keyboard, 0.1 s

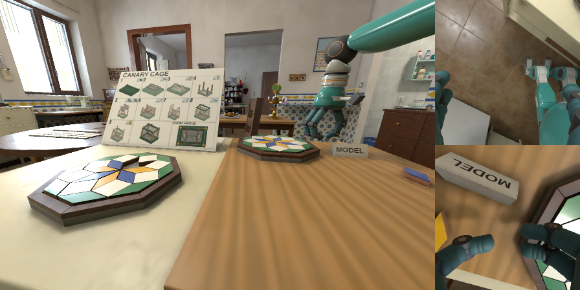R 318 111 458, -2 100 0, -97 -2 -24, 27, tips 0 -23 130, 12 21 130, -12 22 131. L -401 -114 -21, 1 100 0, 95 -1 32, 126, tips 0 75 145, 12 -74 147, -12 -74 147. Base. Head -19 16. Camera 154, 0 27 96, 100 0 0

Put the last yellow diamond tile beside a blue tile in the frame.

R> d19 w5 x1
